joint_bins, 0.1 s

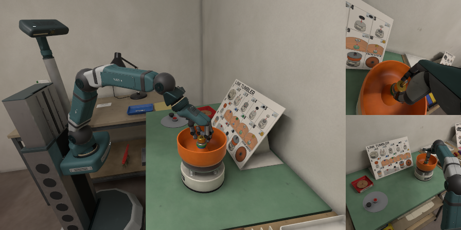R joints 29 24 71 47 11, 634 -300 190, 8 9 -99, 78 -62 0, 19, tips 14 24 124, 16 71 126, 6 44 70. Torso joints 413. Camera 519 -873 575, 3 90 -44, 99 -7 -8

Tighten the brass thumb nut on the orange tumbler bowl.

128 128 128 128 128 29 124 130 128 131 125 128 128 128 128 128
